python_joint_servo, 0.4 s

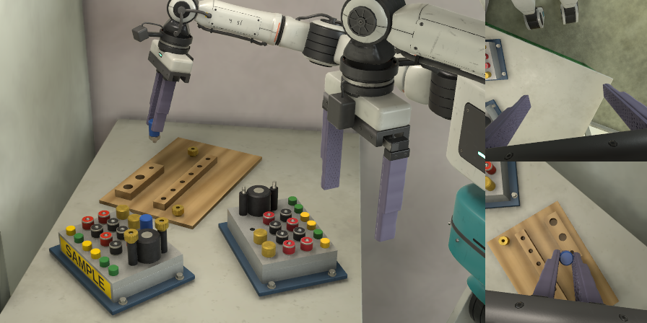R joints 88 74 -70 50 -96 89 -25, 478 -678 145, 27 0 -96, 1 -100 0, 22. L joints 139 13 -111 75 -43 97 -125, 437 57 343, 0 0 -100, 0 100 0, 128. Torso joints 322. Base. Camera 946 826 894, -36 -80 -47, -91 40 1
right.servo_j([1.532, 1.295, -1.220, 0.879, -1.667, 1.556, -0.441])
right.gripper.move(0.022)
left.servo_j([2.419, 0.228, -1.933, 1.302, -0.754, 1.691, -2.173])
left.gripper.move(0.128)
torso.move(0.322)
base.move(0.000, 0.000, 0.000)

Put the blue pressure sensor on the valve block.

right.servo_j([1.551, 1.413, -1.172, 1.280, -1.583, 1.684, -0.387])
right.gripper.move(0.013)
